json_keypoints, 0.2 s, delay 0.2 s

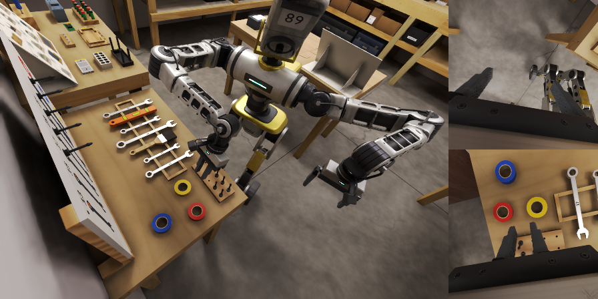R 453 22 149, 35 -10 -93, -27 -96 0, 26. L 286 391 212, 0 0 -100, 0 -100 0, 110. Base. Camera 752 215 760, -56 -25 -79, -57 81 16
{"right": {"points": [410.9, 33.6, 261.0, 458.9, 44.1, 149.1, 446.7, -0.1, 149.2]}, "left": {"points": [285.7, 391.6, 331.7, 285.8, 326.5, 211.7, 285.7, 456.5, 211.7]}, "base": [0.0, 0.0, 0.000]}

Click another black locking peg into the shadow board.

{"right": {"points": [405.2, 66.8, 224.8, 413.3, 88.5, 104.8, 401.1, 44.3, 104.7]}, "left": {"points": [285.7, 391.7, 331.6, 285.8, 326.5, 211.7, 285.6, 456.5, 211.5]}, "base": [0.1, 0.0, 0.000]}
